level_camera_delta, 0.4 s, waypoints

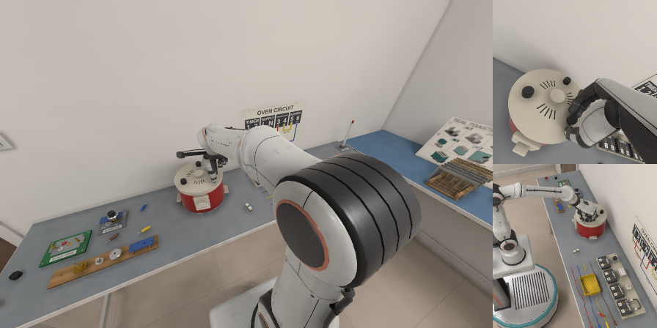R -153 507 572, 0 100 -1, -24 1 97, 33, tips 21 39 177, 34 93 178, 9 93 178, -14 57 94, -30 56 84. Camera 682, 0 61 79, 100 0 0

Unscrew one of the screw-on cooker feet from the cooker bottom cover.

R499499501501559498501t499500500i499499500m500500500r500500499l500500500
